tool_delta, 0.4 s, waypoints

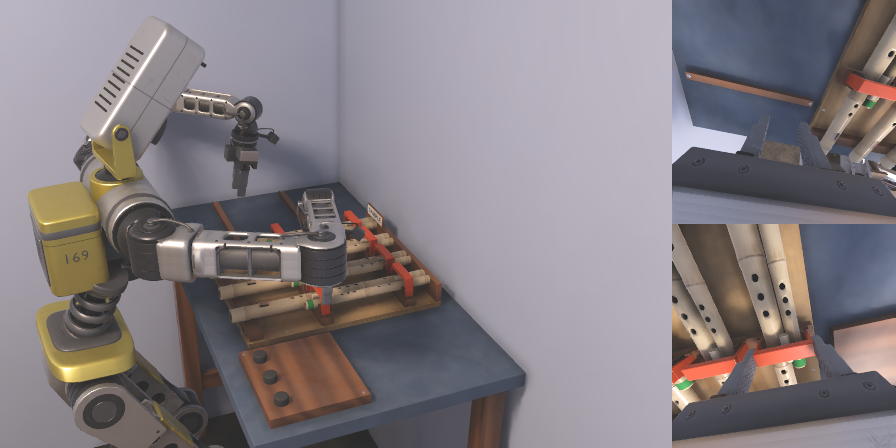R -36 911 1469, 0 100 0, 36 0 -93, 74. L -252 841 1853, -16 99 -6, 37 0 -93, 40. Base. Camera 988, 0 45 89, 100 0 0

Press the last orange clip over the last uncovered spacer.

R500499503500499500487 L502500500500500500500 B500500500
